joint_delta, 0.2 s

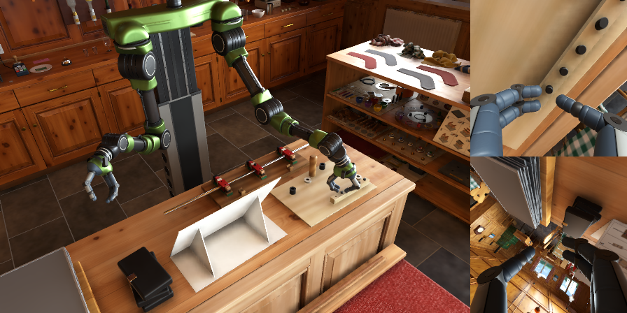R joints 50 -10 136 1 -38 -145, 434 -556 1146, 77 -32 -55, -9 80 -60, 41, tips 0 -30 145, 12 29 147, -12 29 147. L joints 6 38 55 -18 -57 -151, 745 323 918, 0 0 -100, 86 50 0, 19, tips 0 19 129, 12 -18 131, -12 -18 130. Torso joints 690. Base. Camera 1503 -664 1967, -69 43 -58, 56 83 -6

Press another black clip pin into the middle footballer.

R499500500499500501500t500500501i500500501m500500501 L500504491499503501499t500500500i500500500m500500500 B500500500
